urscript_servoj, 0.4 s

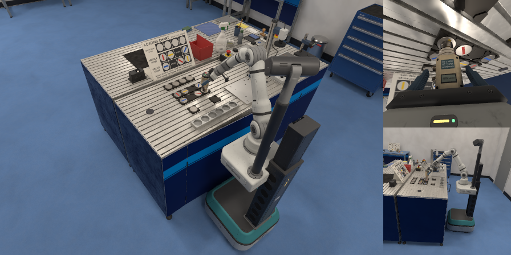R joints 17 30 104 62 35 -101, 681 -70 1000, 53 37 -76, -57 82 0, 92. Torso joints 500. Base. Camera -477 921 2071, 55 -42 -72, -58 -82 3
servoj([0.2950, 0.5197, 1.8147, 1.0816, 0.6142, -1.7591])
rq_move(42)
set_torso([0.500])
set_base([0.000, 0.000, 0.0000])

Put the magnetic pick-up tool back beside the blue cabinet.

servoj([0.2948, 0.5212, 1.8136, 1.0817, 0.6139, -1.7590])
rq_move(131)
